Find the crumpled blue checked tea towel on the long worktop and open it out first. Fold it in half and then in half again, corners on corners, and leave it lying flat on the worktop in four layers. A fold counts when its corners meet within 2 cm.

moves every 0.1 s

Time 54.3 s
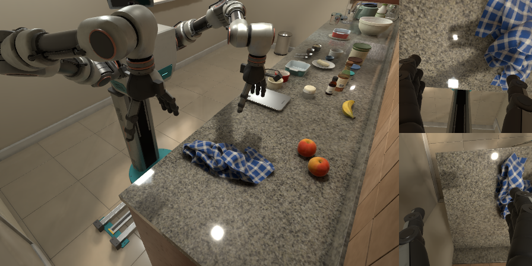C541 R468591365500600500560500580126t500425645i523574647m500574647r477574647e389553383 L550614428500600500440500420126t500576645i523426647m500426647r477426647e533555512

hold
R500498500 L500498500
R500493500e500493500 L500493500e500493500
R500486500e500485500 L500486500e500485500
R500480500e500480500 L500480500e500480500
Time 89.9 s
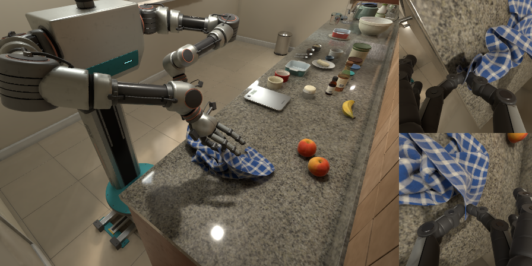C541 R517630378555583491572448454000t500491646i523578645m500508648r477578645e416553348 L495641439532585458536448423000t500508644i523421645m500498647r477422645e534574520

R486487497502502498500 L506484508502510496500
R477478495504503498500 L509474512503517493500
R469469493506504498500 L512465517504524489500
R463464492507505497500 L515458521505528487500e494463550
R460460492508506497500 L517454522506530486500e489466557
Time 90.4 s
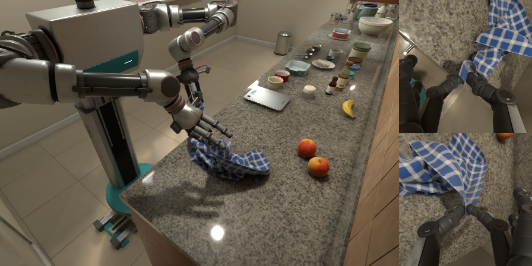C541 R504617375559581494566449445000t500491646i523578645m500508648r477578645e400546340 L500626446530583452499450413000t500508644i523422645m500498647r477422645e534560538

R459459492508506497500 L518453523505531485500e482474561
R459460491508505498500 L518453523505532484500
R459460491508505498500e446489489 L518453522504532484500
R459459492509506498500 L518454521504531484500
R459459493509506498500 L518454521504530483500
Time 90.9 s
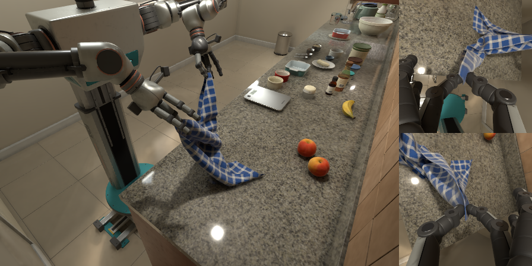C541 R484597372563578499557453433000t500492646i523578645m500508648r477578645e372540334 L509602457524579444443464426000t500508643i523422645m500497647r477422645e523553570

R459459494509506499500m500451458 L518454520504530482500
R460459494509506499500 L517454520503530482500
R460459495509506499500 L517455519502529482500
R459459496510506499500e455502505 L517455519502529482500
R459459496510506499500 L517455520502528482500
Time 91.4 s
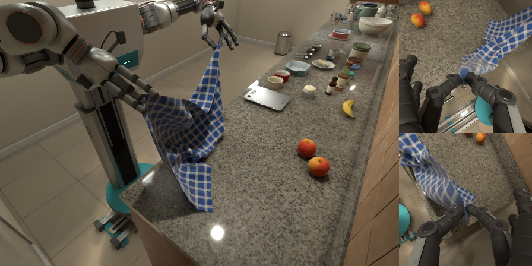C541 R460572369566575505546465418000t500492646i523578645m500508648r477578645e345541334 L519574469515576436404497473000t500508643i523422645m500497648r477422645e513556585

R460461496509506500500 L515456521502526482500
R461464498508505500500 L511460522501523484500
R462470501507504500500 L505468525500518488500
R465477504505503500500 L500476527500512492500
R470484507 L495484528501506495500
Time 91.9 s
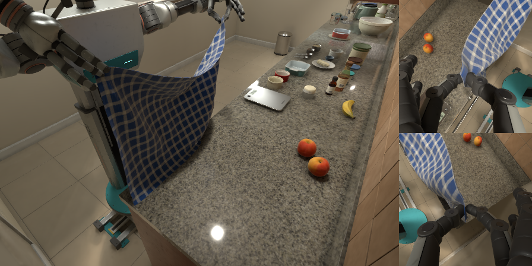C541 R440556369568573509538476411000t500492646i523578645m500508648r477578645e328546338 L524556481510573432402521508000t500508643i523422645m500497648r477422645e508558590

R477490507 L493491524
R485494505 L494495516
R492497502 L497498509
L499499503
hold
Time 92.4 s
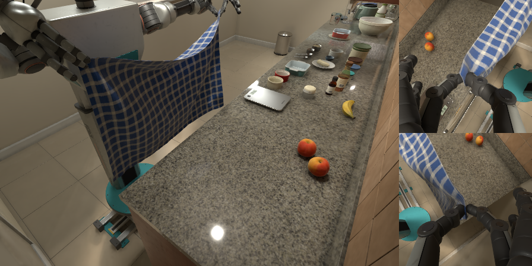C541 R431552372568573509538476410000t500492646i523578645m500508648r477578645e323548340 L521552490510573433403524511000t500508643i523422645m500497648r477422645e505560594

R500500500
hold
hold
hold
hold
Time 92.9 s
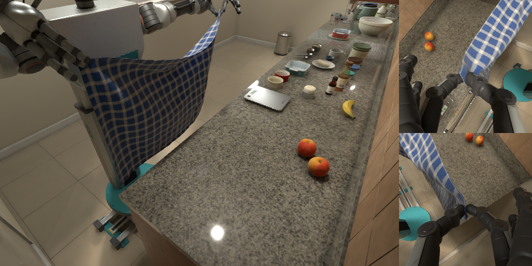C541 R431552372568573509538477410000t500492646i523578645m500508648r477578645e323548339 L521551490510573433403523511000t500508643i523422645m500497648r477422645e505560594

hold
hold
hold
hold
hold
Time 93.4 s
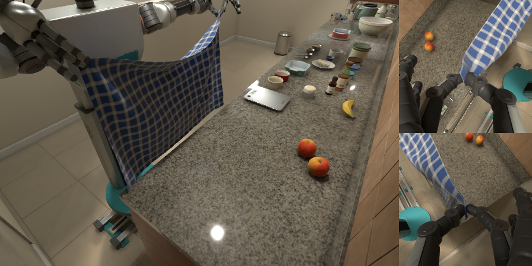C541 R431552372568573509538477410000t500492646i523578645m500508648r477578645e323548339 L521551490510573433403523511000t500508643i523422645m500497648r477422645e505560594

hold
hold
hold
hold
hold
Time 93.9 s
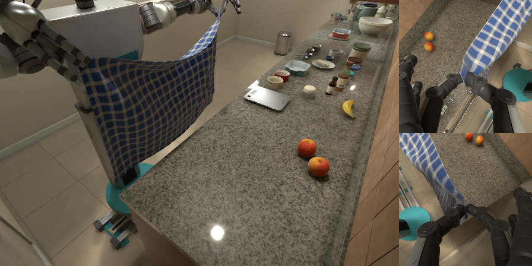C541 R431552372568573509538477410000t500492646i523578645m500508648r477578645e323548339 L521551490510573433403523511000t500508643i523422645m500497648r477422645e505560594

hold
hold
hold
hold
hold
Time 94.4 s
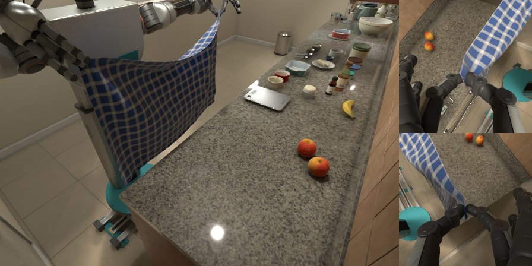C541 R431552372568573509538477410000t500492646i523578645m500508648r477578645e323548339 L521551490510573433403523511000t500508643i523422645m500497648r477422645e505560594

hold
hold
hold
hold
hold
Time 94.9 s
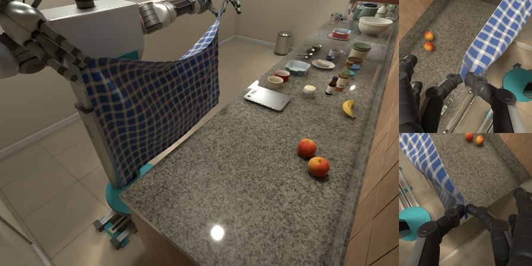C541 R431552372568573509538477410000t500492646i523578645m500508648r477578645e323548339 L521551490510573433403523511000t500508643i523422645m500497648r477422645e505560594

hold
hold
hold
hold
hold
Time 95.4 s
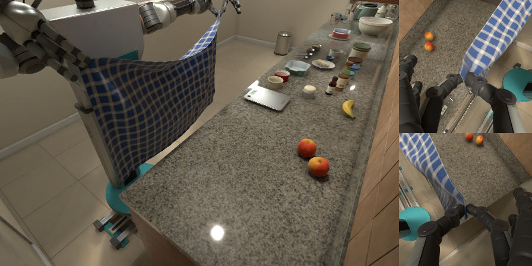C541 R431552372568573509538477410000t500492646i523578645m500508648r477578645e323548339 L521551490510573433403523511000t500508643i523422645m500497648r477422645e505560594

hold
hold
hold
hold
hold
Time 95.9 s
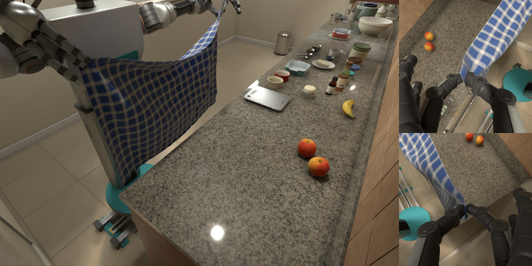C541 R431552372568573509538477410000t500492646i523578645m500508648r477578645e323548339 L521551490510573433403523511000t500508643i523422645m500497648r477422645e505560594

hold
hold
hold
R500505500 L501505501
R499511499 L501512502
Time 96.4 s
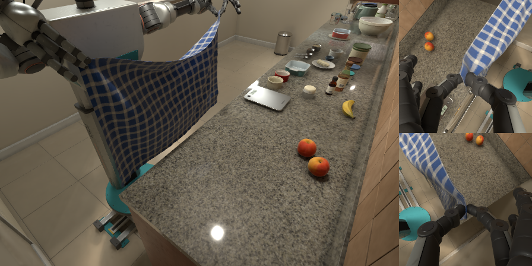C541 R431553372568573509538477410000t500492646i523578645m500508648r477578645e323548339 L521552490510573433403523511000t500508643i523422645m500497648r477422645e505560594

R499521499 L502522503
R499531499500500501500 L503531504500501500500
R498540497 L503538504
R498501498500500500500 L497491497
hold
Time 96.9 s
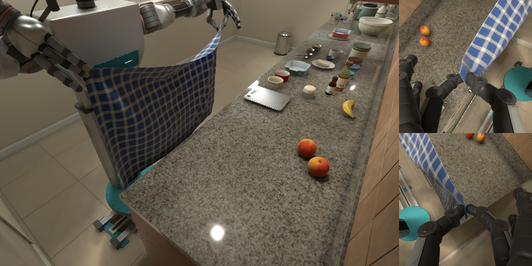C541 R431558372567573509538476411000t500492646i523578645m500508648r477578645e321551340 L523566493509574433403523512000t500508643i523422645m500497648r477422645e500564598

hold
hold
L499500498
hold
hold
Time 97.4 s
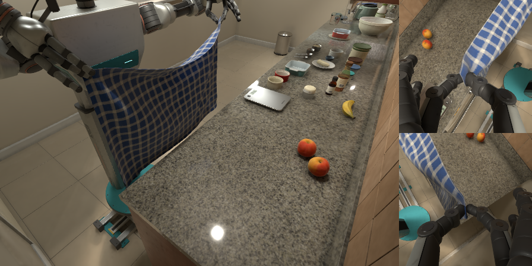C541 R431559372567573509538476411000t500492646i523578645m500508648r477578645e321551340 L522559492509573433403523512000t500508643i523422645m500497648r477422645e502563597

hold
hold
hold
hold
hold
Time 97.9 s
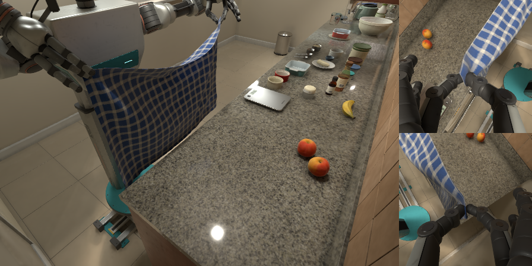C541 R431559372567573509538476411000t500492646i523578645m500508648r477578645e321551340 L522559492509573433403523512000t500508643i523422645m500497648r477422645e502563597

hold
hold
hold
hold
hold
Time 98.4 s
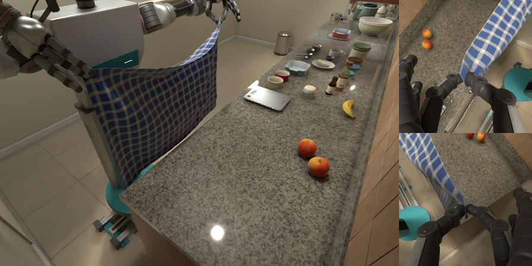C541 R431559372567573509538476411000t500492646i523578645m500508648r477578645e321551340 L522559492509573433403523512000t500508643i523422645m500497648r477422645e502563597

hold
hold
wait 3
B500504500
B500515500
B500526500
